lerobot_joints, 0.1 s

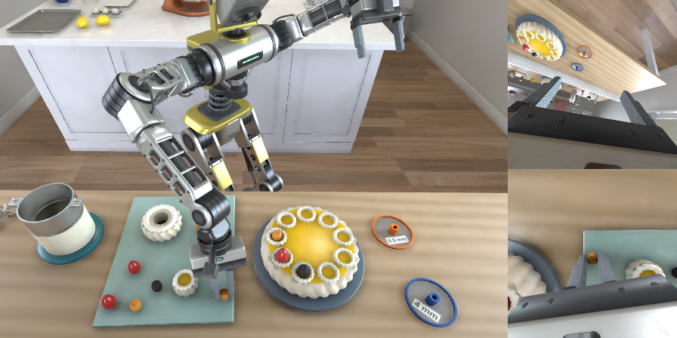R joints -55 126 22 76 -74 43 42, 531 -513 40, 32 -19 -93, -52 -85 0, 20. L joints 125 38 -81 96 -82 85 -142, 480 105 385, 56 -26 -79, 42 91 0, 110. Torso joints 372. Camera 768 -677 692, -49 52 -70, 72 69 1
{"right_j1.pos": -54.9, "right_j2.pos": 125.6, "right_j3.pos": 21.9, "right_j4.pos": 75.8, "right_j5.pos": -74.1, "right_j6.pos": 43.4, "right_j7.pos": 42.4, "right_grip.pos": 19, "left_j1.pos": 124.7, "left_j2.pos": 38.1, "left_j3.pos": -81.3, "left_j4.pos": 96.3, "left_j5.pos": -81.9, "left_j6.pos": 85.4, "left_j7.pos": -141.7, "left_grip.pos": 100, "t1.pos": 371.8}

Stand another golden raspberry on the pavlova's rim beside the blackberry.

{"right_j1.pos": -51.2, "right_j2.pos": 125.8, "right_j3.pos": 21.4, "right_j4.pos": 76.5, "right_j5.pos": -73.9, "right_j6.pos": 46.3, "right_j7.pos": 42.1, "right_grip.pos": 18, "left_j1.pos": 124.7, "left_j2.pos": 38.1, "left_j3.pos": -81.3, "left_j4.pos": 96.3, "left_j5.pos": -81.9, "left_j6.pos": 85.4, "left_j7.pos": -141.7, "left_grip.pos": 100, "t1.pos": 371.8}
